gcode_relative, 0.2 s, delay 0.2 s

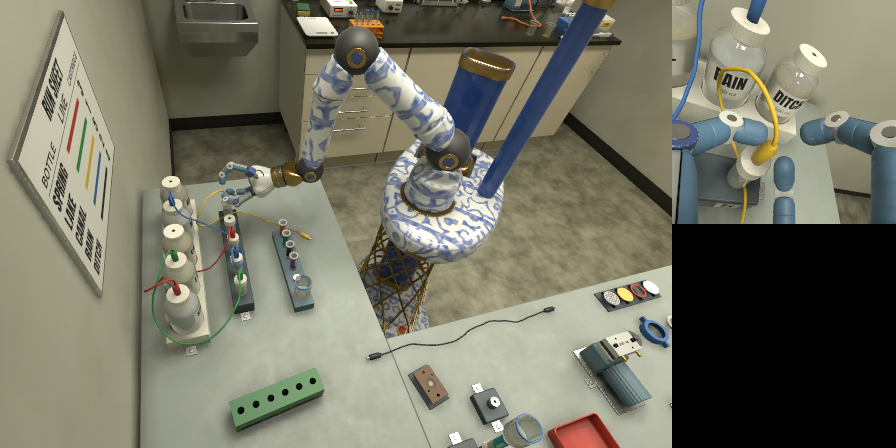R 329 -512 946, 49 -80 -35, -85 -53 2, 30, tips 0 -23 132, 20 11 133, -19 11 133. Base. Camera 920 17 1706, -64 -20 -74, -43 89 13

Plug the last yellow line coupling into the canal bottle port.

G91 G1 X-5.9 Y8.9 Z7.8 A0.0 B0.0 C0.0 S30.3
